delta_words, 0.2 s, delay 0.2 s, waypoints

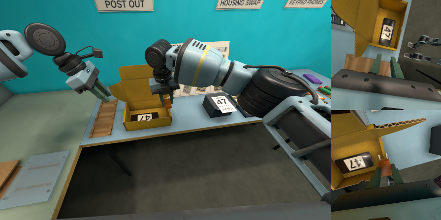R 9 341 372, 14 99 2, 98 -14 16, 29. L -231 280 335, 36 93 6, 16 0 -99, 26. Base. Head -3 47. Camera 1262, 0 73 68, 100 0 0

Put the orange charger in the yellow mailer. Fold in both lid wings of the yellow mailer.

R left 42 down 2 near 1 tipaway 0 close 29 L left 49 up 16 away 51 tipaway 2 tipright 11 B500500500
